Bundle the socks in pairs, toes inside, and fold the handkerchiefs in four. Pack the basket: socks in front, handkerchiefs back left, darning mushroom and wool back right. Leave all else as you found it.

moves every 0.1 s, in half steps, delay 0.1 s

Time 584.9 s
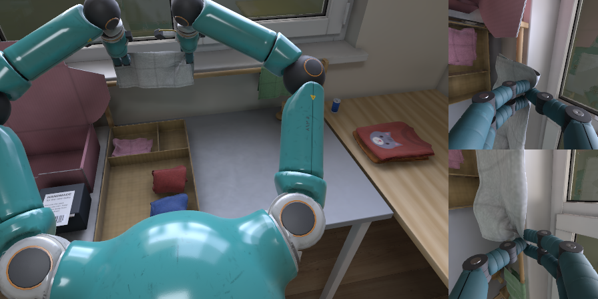C541 R467591463487572568486431571000t500496643i512507646m488507646e540581405 L425590454487572568486431571000t500512644i512501645m488501645e379578371

hold
hold
hold
hold
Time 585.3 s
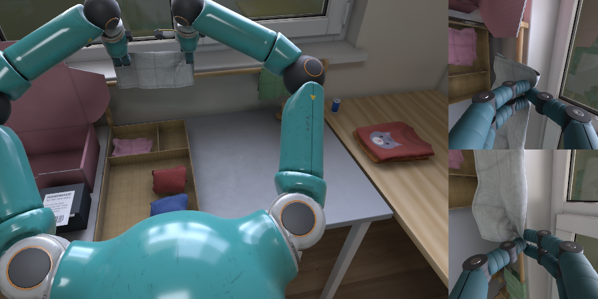C541 R467591463487572568486431571000t500496643i512507646m488507646e540581405 L425590454487572568486431571000t500512644i512501645m488501645e379578371

hold
hold
hold
hold
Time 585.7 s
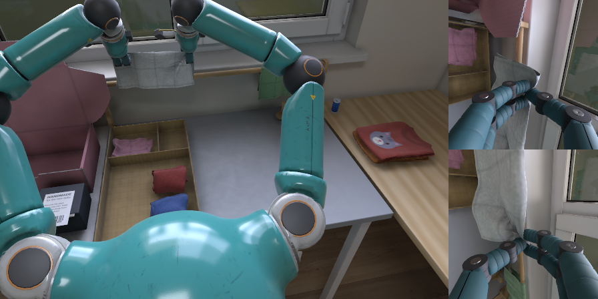C541 R467591463487572568486431571000t500496643i512507646m488507646e540581405 L425590454487572568486431571000t500512644i512501645m488501645e379578371

B500499500
B500496500
R502500500 B500492500
B500488500
